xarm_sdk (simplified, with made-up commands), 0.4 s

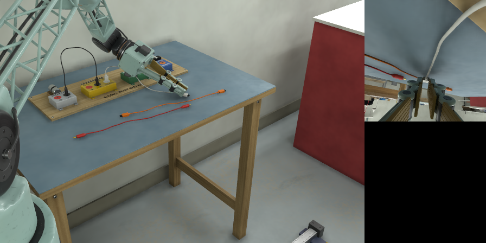R 865 467 33, 44 -76 -48, 87 49 1, 13. Camera -51 -632 783, 55 65 -53, 77 -64 0
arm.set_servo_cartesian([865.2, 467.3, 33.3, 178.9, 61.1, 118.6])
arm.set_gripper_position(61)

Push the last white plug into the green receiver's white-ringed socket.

arm.set_servo_cartesian([859.7, 489.3, 106.1, 175.6, 48.5, 112.5])
arm.set_gripper_position(0)
